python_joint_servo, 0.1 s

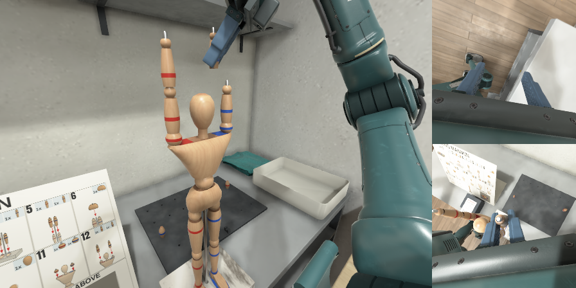R joints 143 56 -79 87 -58 109 11, 361 -272 497, 44 35 -83, 62 -78 0, 15. L joints 126 4 99 126 -114 -61 -25, 182 512 101, 1 0 -100, 99 10 1, 66. Torso joints 294. Base. Head -40 20. Camera 101 -60 463, 72 -60 -34, -64 -77 0
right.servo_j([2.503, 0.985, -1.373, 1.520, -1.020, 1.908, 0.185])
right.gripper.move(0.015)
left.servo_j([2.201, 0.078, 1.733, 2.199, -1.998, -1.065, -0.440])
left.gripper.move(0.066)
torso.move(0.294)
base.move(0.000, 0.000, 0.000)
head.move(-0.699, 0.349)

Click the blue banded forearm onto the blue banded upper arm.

right.servo_j([2.511, 1.019, -1.352, 1.585, -0.979, 1.913, 0.229])
right.gripper.move(0.000)
head.move(-0.699, 0.350)
